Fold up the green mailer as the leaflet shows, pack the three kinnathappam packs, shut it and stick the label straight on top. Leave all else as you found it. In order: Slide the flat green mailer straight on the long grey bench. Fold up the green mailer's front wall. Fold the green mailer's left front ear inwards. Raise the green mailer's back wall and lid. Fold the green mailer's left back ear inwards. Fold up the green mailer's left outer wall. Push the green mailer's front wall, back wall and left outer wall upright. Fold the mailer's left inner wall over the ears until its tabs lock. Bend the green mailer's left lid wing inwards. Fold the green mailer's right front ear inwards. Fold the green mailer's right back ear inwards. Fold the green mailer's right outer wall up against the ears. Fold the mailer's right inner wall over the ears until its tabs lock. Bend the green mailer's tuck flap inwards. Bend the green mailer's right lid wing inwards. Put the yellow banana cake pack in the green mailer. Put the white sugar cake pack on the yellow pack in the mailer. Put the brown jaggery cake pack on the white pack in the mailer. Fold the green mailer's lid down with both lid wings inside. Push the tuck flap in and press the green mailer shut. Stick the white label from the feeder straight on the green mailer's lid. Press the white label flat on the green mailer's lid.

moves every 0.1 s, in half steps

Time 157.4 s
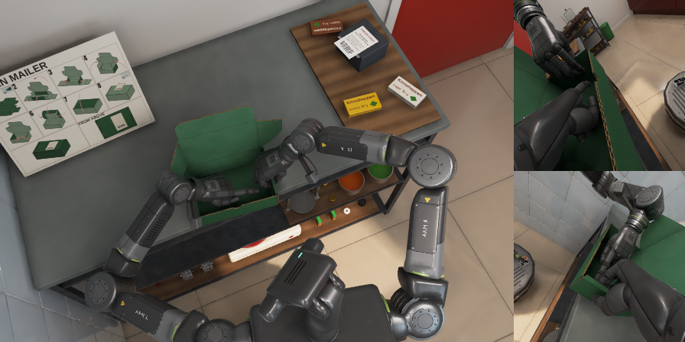C565 R499820388503600501404503474003t513537623i519555624m506556621r488557621l473557609e589751366 L466834378504600500408504462000t527417587i527357597m505471579r492476578l483469593e398809312

L527508507m500498495r500499495l504501496
L528508505m500498496r499498495l504501496
L528508505m500497496r499498495l504500496
L528508505m500497496r499498495l503500496
L522512505m500497496r500498495l503500496
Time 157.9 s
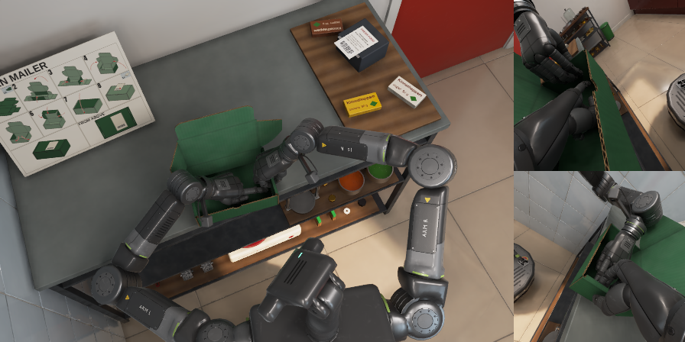C565 R499820388503600501404503474003t513537623i519555624m506556621r488557621l473557609e589750366 L472836380504600501408504462000t527417587i527357597m505467571r491472570l484471588e401811316

L515516502m500497496r500498496l504500495
L508512500m500497496r500497496l503501495
Lt502501499m500497497r499497496l503501495
Lt503503499m500496497r499497496l503500495
Lt503505501i500501502m500496497r499497497l502500495
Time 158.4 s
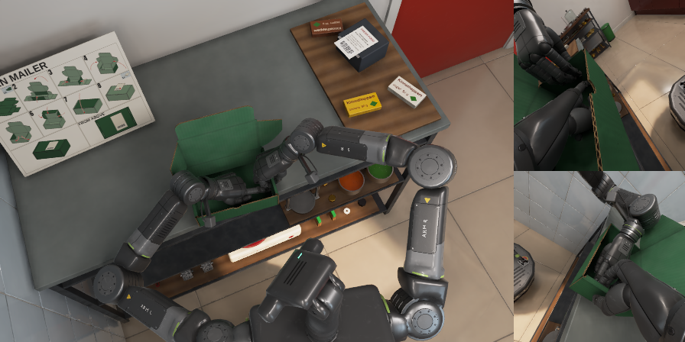C565 R499820388503600501404504474003t513537623i519555624m506555621r488557621l473557609e589751367 L474837381505600501408505462000t529417584i527357597m505462565r491468563l484472582e402812316

Lt502506502i500502503m500496497r499497497l502500495
Lt501506502m500496498r499496497l501500495
Lt501504500i499500501l501500495
Rt503519493i500491497m499493497
R504506499499500502500t500502500i500499500m500499500r500499500
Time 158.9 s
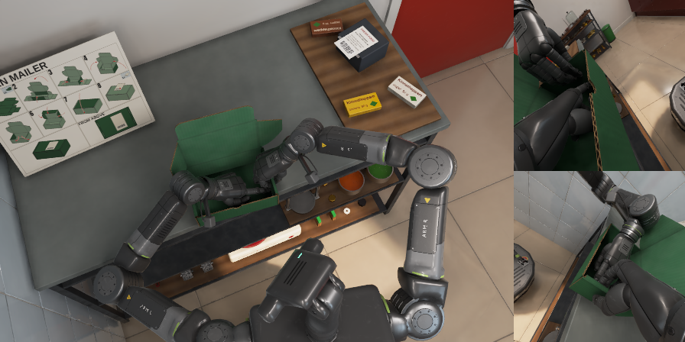C565 R499820388503600501404503474003t513537623i519555624m506556621r488557621l473557609e589751367 L474837381506600502408506462000t531421582i527358599m505456562r490462559l483472575e402812316

R504506499499498504500t500499500i500501500m500501500r500501500l500501500
R504504499t500499500i500502500m501502500r500502500l500502500 Lt501493503i501495494m500504502l499500496
R504502501499498502500t500499500i500502500m500502500r500503500l500503500 Lt501489502
R502498499499500504500t500498499i500503500m500503500r500504500l500503500 Lt501488500i501495493m500505501l499500496
R502496499t501492500i500508500m500508502r500508500l500509500 Lt500495501m500505501l500499496
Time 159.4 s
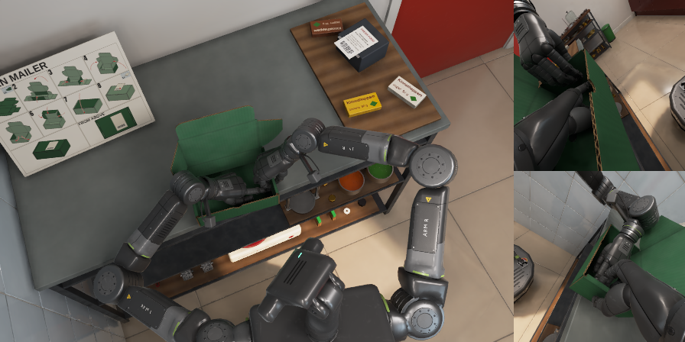C565 R500820388501600500404501473010t513534624i519558625m506558621r488560621l473560608e590752367 L474838381506600502408506462000t532412585i527356597m505460565r490462559l482473571e402812316

Rt502491500i501508501m499508503r500507501l500509501 L503506497497500505500t500503503l500499496
Rt502493501r500506501l500508501 Lt500506503i501495493m500500499l500498496
Rt501498501i501503501 Lm500496498l500498496
Rm499501501 Lt500504501i501496493m500495499l500498496
L502498499500500500500t500507504i501496493m500494500l500498496
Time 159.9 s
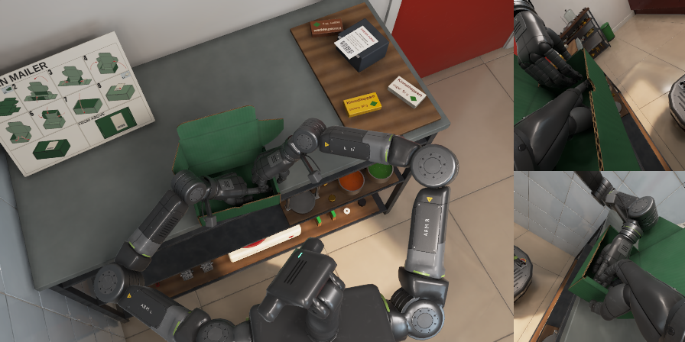C565 R500820388500600500404500473026t515526624i521566626m505566624r488568622l473570610e591752367 L474838381504600501408505462000t532415586i527353593m505460563r490462559l481470564e402812317

Lt500511507i501496493m501494501l500498496
Lt500511507m501496502l500498496
Lt500510506i500496493m500501501l500498497
Lt499506502m499504500l500498497
Lt499501498i498496493m499504499l500497497
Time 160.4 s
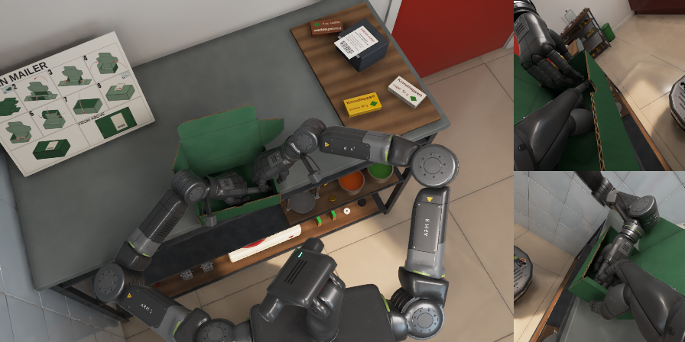C565 R500820388500600500404500473026t515526625i521567626m504567625r488568622l473570610e591752367 L474837381505600501408505462003t531423586i528354593m506457565r490462559l480467559e402812317

L499510496501500502500
L499512496499500504500
L499512496t501490499i502500500l499497498
Lt501488497i503499498m500501500
Lt501487496i505498497m501501500
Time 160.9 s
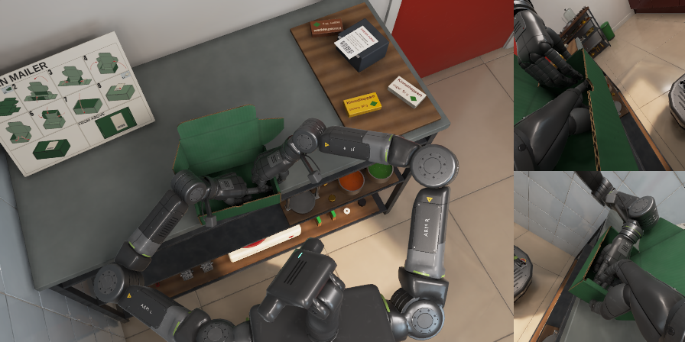C565 R500820388500600500404500473026t515526625i521567626m504567625r488568622l473570610e591752367 L474837381504600502408504462000t531415583i527353593m505460564r490462559l478463555e402812317

Lt500497503i504496494m501501500l500500499
Lt500504506i503496493
Lt500507506i500496494
Li498496493m500499500
Lt500503502i496496493m499499500
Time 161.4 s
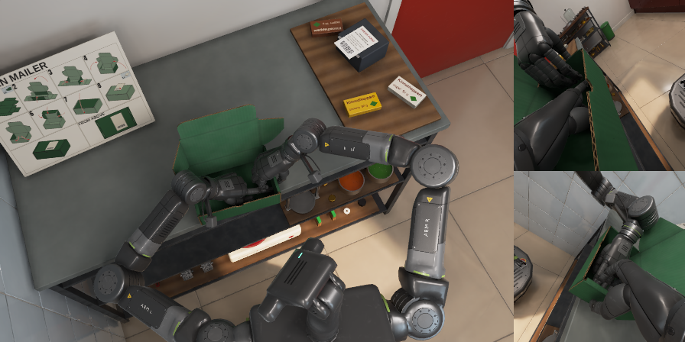C565 R500820388500600500404500473026t515526625i521567626m504567625r488568622l473570610e590752367 L474838381504600502408504462000t532415586i529352591m506460564r490462559l478463554e402812317

L502498499500500500500t500505502i495496494m499498500
Lt500509505i494496493m498498500
Lt500511507i496497495
Ri500501500 Lt500511506i499501501m499500500
Lt500509504i501506507m501501500
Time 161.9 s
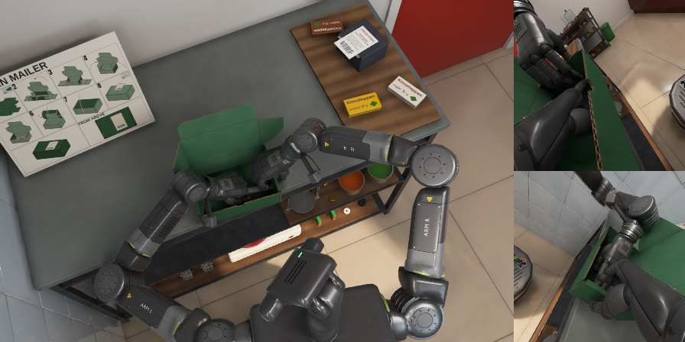C565 R500820388500600500404500473025t515526625i521566625m504567625r488568622l473570610e591752367 L474837381504600502408505462002t531422586i524351589m504458564r490462559l478463554e402812317

Ri501502500 L499504498t500504500i504509511
Ri501503500 L498510499499498502500t500498494i507512513m501501500
R502500499i500501500 L497512497t499492490i507509510
Lt499488487i505508508
Lt500490494i502506507
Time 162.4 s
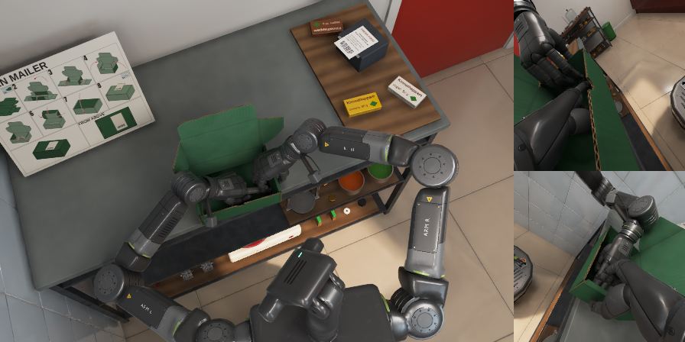C565 R500820388500600500404500473026t515526625i521568625m504567625r488568622l473570610e591752367 L474837381505600502408505461000t531417576i530358598m505459564r490462559l478463554e402812316

Ri500499500 Lt501498506i499505506m501501500
Lt501503512i496504505
Lt500504511i494503503
Li494499498
L502498499500500500500t500501503i494495493m500500499
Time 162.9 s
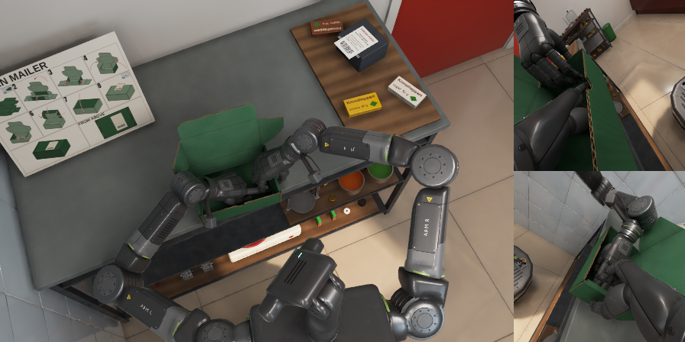C565 R500820388500600500404500473026t515526625i521567625m504567625r488568622l473570610e591752367 L474838381505600503408506461000t531416585i526357597m506460564r490462559l478463554e402812316

Lt500502502i495496493m499499499
Lt500504501i499497495
Lt501507504i505500499m498499500
Lt501509505i510503504m499499501
Lt501508504i512505507m500500501
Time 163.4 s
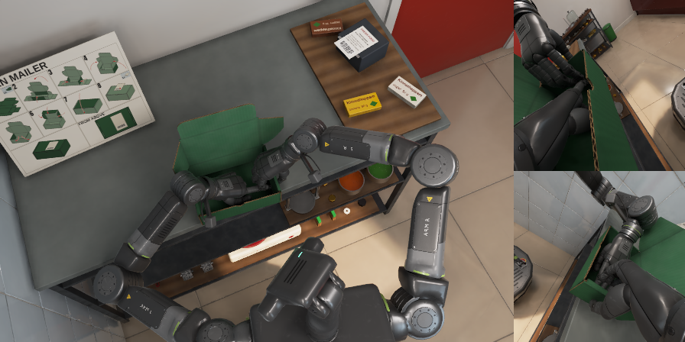C565 R500820389500600500404500473026t515526625i521567625m504567625r488568622l473570610e591752367 L474837381506600503408506461000t532420586i526355594m504459563r490462559l478463554e402812316

L501504498499500504500t500505501i511506507
R501498498 L499508496498502507500t499500496i505506506m501501500
R501496498 Lt499495492i497503504
Lt499491488i489501502
L501506498t499491492i487502502
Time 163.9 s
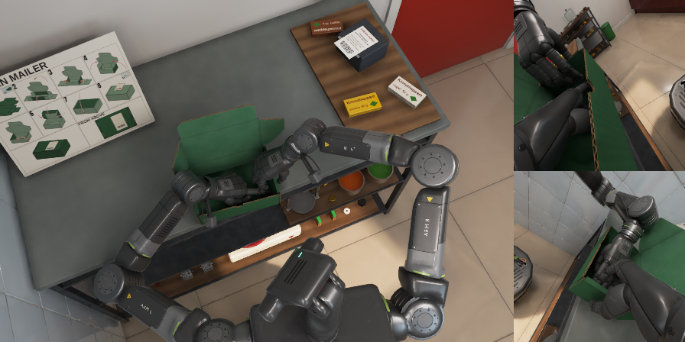C565 R500820388500600500404500473026t515526625i521567625m504567625r488568622l473570610e591752367 L474837381504600502408505462000t531418578i532357597m505460564r490462559l478463554e402812316

Lt500497504i488496495
L500506500497498505500t501501511i488495493
Lt501503511i490495493
L500504500i498496493
L502498499500500500500t500501503i509496494
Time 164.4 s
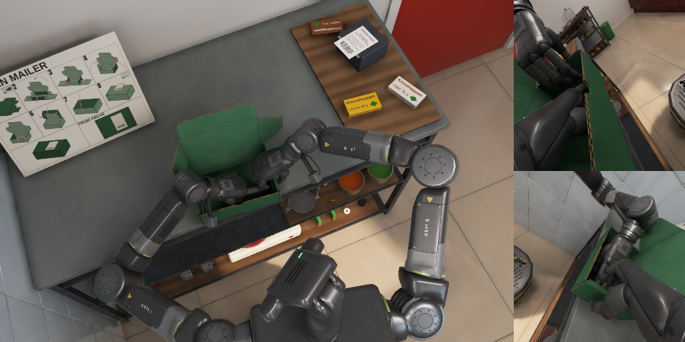C565 R500820388500600500404500473026t515526625i521567625m504567625r488568622l473570610e591752367 L474837381503600502408504462000t531416585i517353592m505460564r490462559l478463554e402812317

Lt500502501i513496494
Lt500504501i514496494m501499501
Lt500507504i514497494
Lt500508504i511498494
Lt500507503i505500498
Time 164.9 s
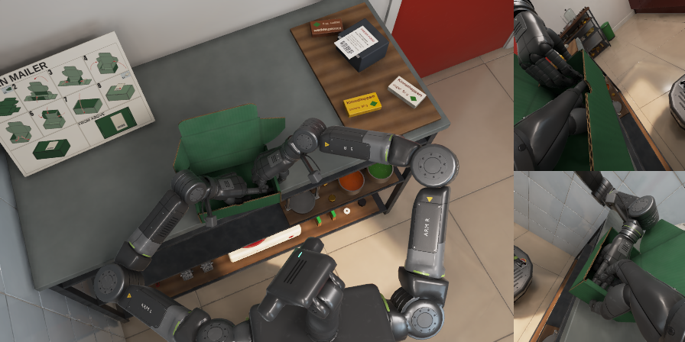C565 R500820388500600500404500473026t515526625i521567625m504567625r488568622l473570610e591752367 L474837381504600502408504461000t531420585i536351588m506459565r490462559l478463554e402812317

Ri500501500 L501504498t500504501i494503505
R502500499 L499508498501500502500t500500497i486510513m499501499
R502500499 Lt500497494i486510512
Lt500494492i486511511
Lt500493493i488508508
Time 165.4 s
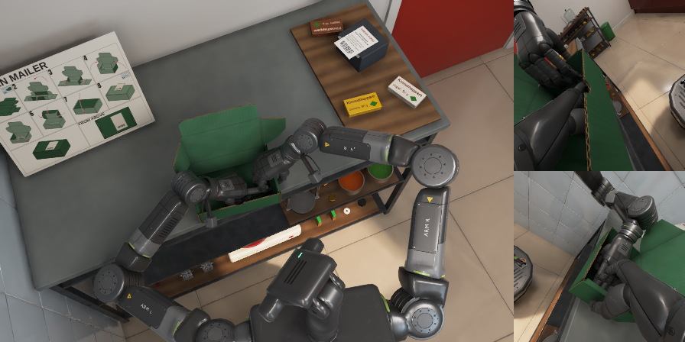C565 R500820388500600500404500473026t515526625i521567625m504567625r488568622l473570610e591752367 L474837381504600502408505462000t531419579i524357597m505460564r490462559l478463554e402812316

Lt500496504i492505506
Lt500500509i498504505
Lt500502510i505503504
Lt500502506i511503503
L500506500497498505500i512502502
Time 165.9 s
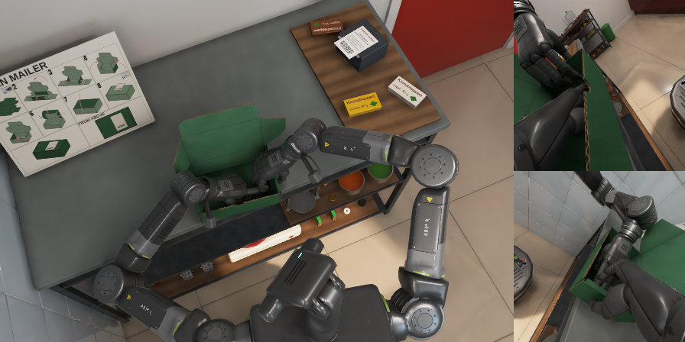C565 R500820388500600500404500473026t515526625i521567625m504567625r488568622l473570610e591752367 L474837381505600503408506462000t531416585i523357598m505460564r490462559l478463554e402812316

Lt500502501i513500498m500499501
Lt500503500i512499496
L502498499500500500500t500506503i506497494m501499501
Lt500508504i496498497
L502498499i487499500
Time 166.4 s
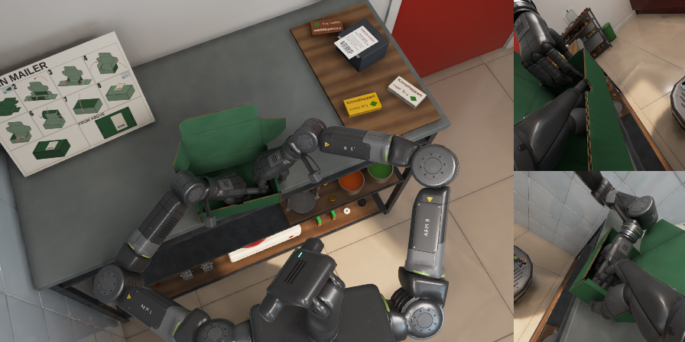C565 R500820389500600500404500473026t515526625i521567625m504567625r488568622l473570610e591752367 L474837381505600502408506461000t531420585i536355593m506459565r490462559l478463554e402812316

Lt500505501i487502504
hold
L501504498
L501508496499500504500
L501510496
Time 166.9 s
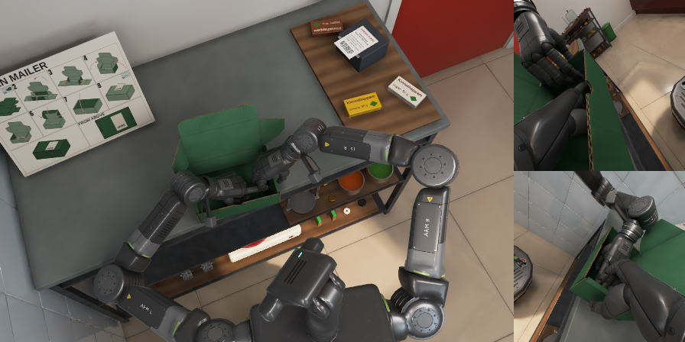C565 R500820388500600500404500473026t515526625i521567625m504567625r488568622l473570610e591752367 L474837381505600502408505461000t531423584i523357597m506459565r490462559l478463554e402812316

L501508496499502504500
Lt501493503i505500501m499501499
Lt501490501i508501501m498502498
L503508497499500502500t501488499i511502502m497502497
Lt500490497i511503502m498502497
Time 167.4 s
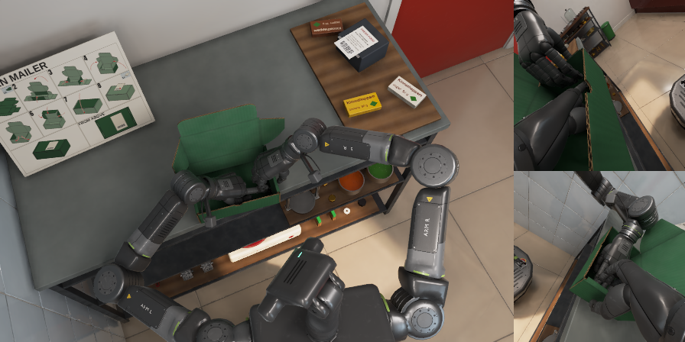C565 R500820388500600500404500473026t515526625i521567625m504567625r488568622l473570610e591752367 L474838381504600502408504461000t532413584i528356596m504460563r490462559l478463554e402812316

R501498498 Lt500500503i508504503
Lt500505504i502503503m502500500
Lt500507504i495504504m503498502
Lt500505502i489504505m503496504
Lt500506503i487505506m503495505
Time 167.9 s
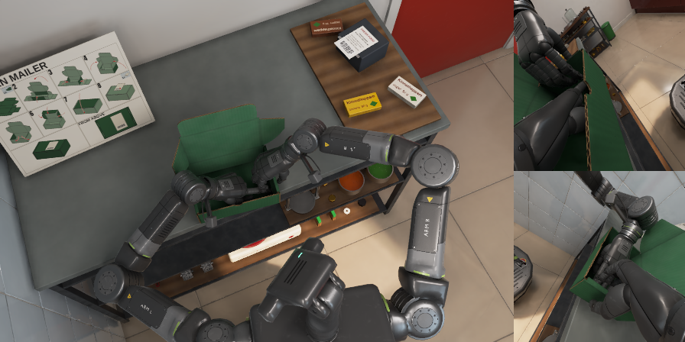C565 R500820388500600500404500473026t515526625i521567625m504567625r488568622l473570610e591752367 L474838381504600502408505461000t532415586i529356596m506460563r490462559l478463554e402812316

Lt500510506i487506506m501496505
L502498499500500500500t500511507i489506505
Lt500511507i495505505m497502500
Lt500508504i504501502m497504497
Lt500503499i513498499
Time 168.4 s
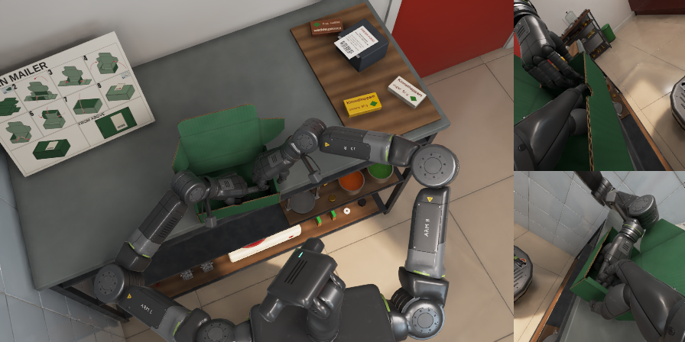C565 R500820388500600500404500473026t515526625i521567625m504567625r488568622l473570610e591752367 L475837381505600503408506462000t532423588i517361601m506457567r490462559l478463554e402812316

hold
hold
L499510498499500504500
L498514499497500505500
R502498499 L498514499497500505500
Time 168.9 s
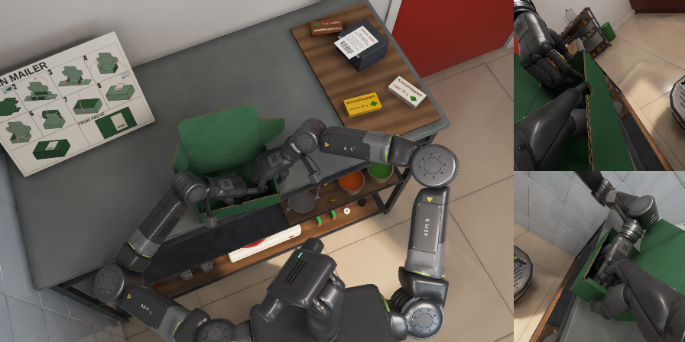C565 R500820388500600500404500473026t515526625i521567625m504567625r488568622l473570610e591752367 L474837381504600502408505461000t532424585i529357598m505460565r490462559l478463554e402812316

L499514498
Lt499489499i496499498m501500499
Lt499487498i493498496
Lt498487499i492498496
Lt500495501i493500498
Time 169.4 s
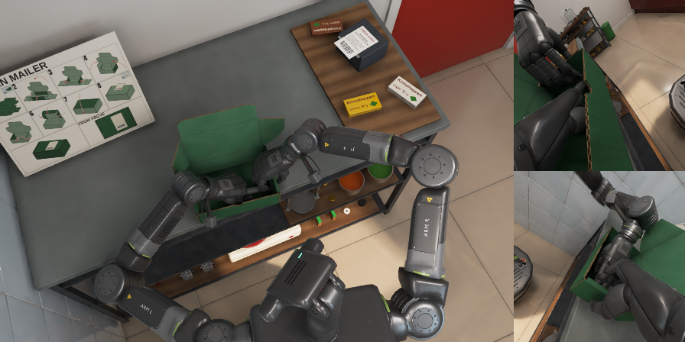C565 R500820388500600500404500473026t515526625i521567625m504567625r488568622l473570610e590752367 L474838381504600502408504461000t531411583i523355594m505460564r490462559l478463554e402812316

Lt501503504i498501502m501499500
R502496499 Lt501506504i504504507
Lt501506503i510505507m500498501
Li512506507m500499502
Lt500506503i512507507m499499503
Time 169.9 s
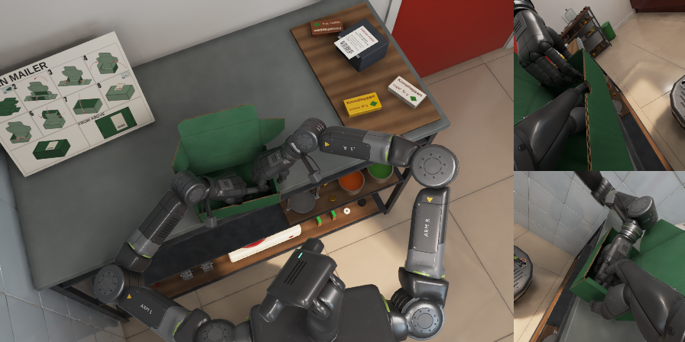C565 R500820388500600500404500473026t515526625i521567625m504567625r488568622l473570610e591752367 L474837381504600502408505461000t532415586i525356597m506459563r490462559l478463554e402812316

L502498499500500500500t500509505i511508506m499500503
Lt500511507i508504503m499501503
Lt500511506i502501500m499502500
Lt500507503i493497497m500501498
Lt499502498i488495494
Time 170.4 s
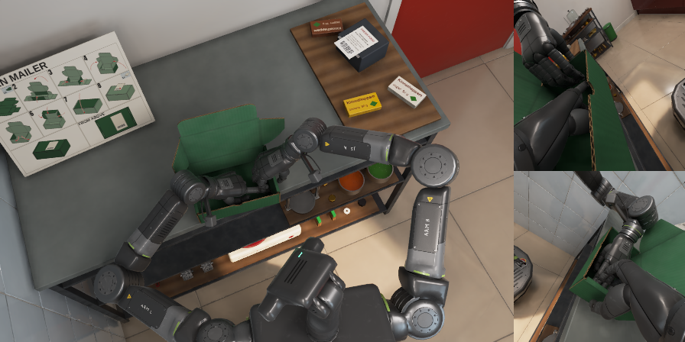C565 R500820389500600500404500473026t515526625i521567625m504567625r488568622l473570610e591752367 L474837382505600503408506460000t532423588i534360600m504460566r490462559l478463554e402812316

hold
hold
L501508496499502504500
R501500498 L500512494498502507500t501491499i505503504
L500514494t501487496i508505507
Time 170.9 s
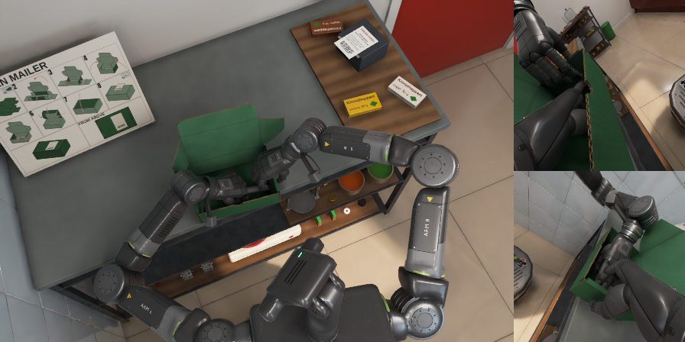C565 R500820389500600500404500473026t515526625i521567625m504567625r488568622l473570610e591752367 L474837381503600502408504461000t531421583i524356595m505460564r490462559l478463554e402812317

Lt501487497i510505507
R502500499 L501510496499502502500t500494499i511506506m501499499
Lt500503505i510507507m502499499
Lt500506506i506506506m502499499
L501510496t500506505i500505505
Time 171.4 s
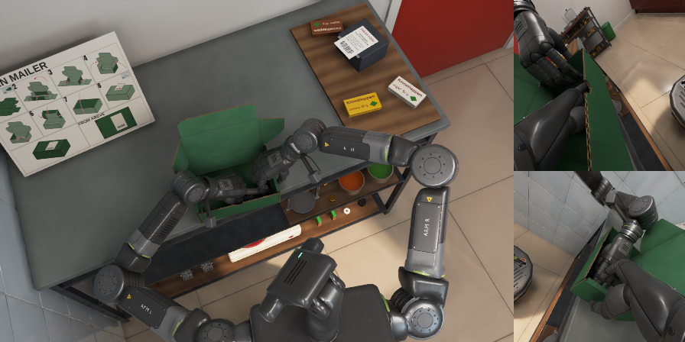C565 R500820388500600500404500473026t515526625i521567625m504567625r488568622l473570610e590752367 L474838381504600502408505461000t532413585i532356597m506459563r490462559l478463554e402812316

Li496500499
L502498499500500500500t500504502i492498497m498501501
Lt500507503i488500498m497501502
Lt500510506i488501500m496501503
Lt500510506i493501501
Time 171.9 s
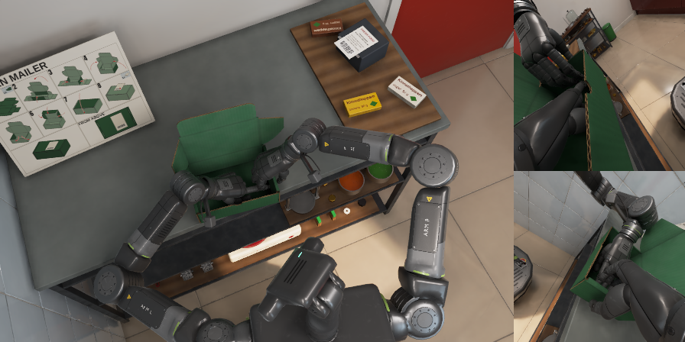C565 R500820389500600500404500473026t515526625i521567625m504567625r488568622l473570610e591752367 L474837381505600502408506461000t531419586i520357596m504460565r490462559l478463554e402813316

Lt500508504i501503505m500500499
Lt500504500i510505507m502500498
L499508496499500504500t500498494i512504505
R502498499 L501512496498502507500t500494490i513501501
Lt499490486i513499498
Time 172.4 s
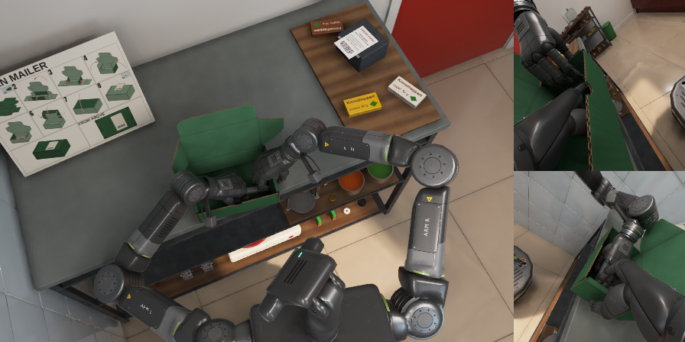C565 R500820388500600500404500473026t515526625i521567625m504567625r488568622l473570610e591752367 L474837381504600502408505460000t531422583i525358598m505460564r490463559l478463554e402812316

Lt500491493i513500499
Lt500497505i508501500m501499500
Lt501502512i499500500m501498500
Lt500503512i489496495m501498501
Li488494493
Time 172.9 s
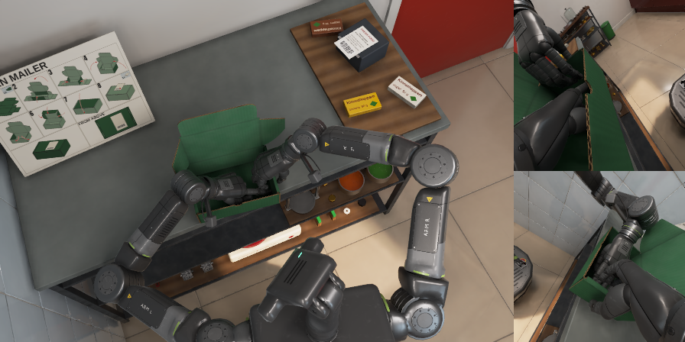C565 R500820388500600500404500473026t515526625i521567625m504567625r488568622l473570610e591752367 L474837381504600502408504461000t531416584i533355595m506459563r490463559l478463554e402812316

L502498499500500500500t500501503i488495493m499499502
Lt500503501i488496492m498500503
Lt500506503i493496493m498501503
Lt500508504i500496493m498503501
Lt500509505i512496494m499503499
